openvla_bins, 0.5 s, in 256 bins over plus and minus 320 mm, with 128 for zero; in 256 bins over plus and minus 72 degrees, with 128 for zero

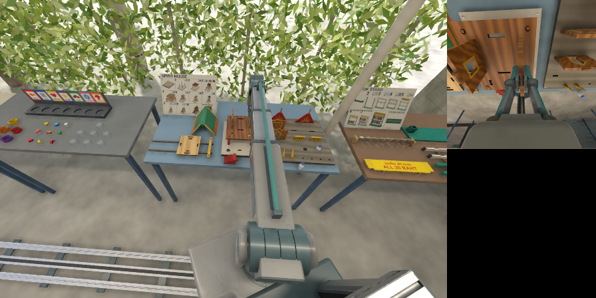R 176 -222 1107, 0 61 79, 100 5 -4, 6. Base. Camera 909, 0 -61 -79

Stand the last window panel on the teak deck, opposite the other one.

128 130 131 128 128 128 0 128 128 128
